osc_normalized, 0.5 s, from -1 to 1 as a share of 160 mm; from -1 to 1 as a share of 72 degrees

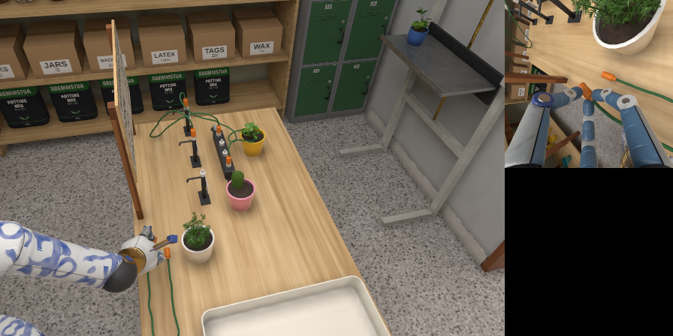R 481 243 86, 22 67 -71, -22 -68 -70, 13, tips 0 -19 146, 10 7 146, -10 5 146. Base. Camera 543 -351 953, 23 66 -71, 96 -28 5

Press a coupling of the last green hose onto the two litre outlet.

[0.048, -0.285, 0.513, 0.006, -0.003, -0.001, 1.00, 0.000, 0.000, 0.000, 0.000, 0.000, 0.000, 0.000, 0.000, 0.000, 0.000, 0.000, 0.000]
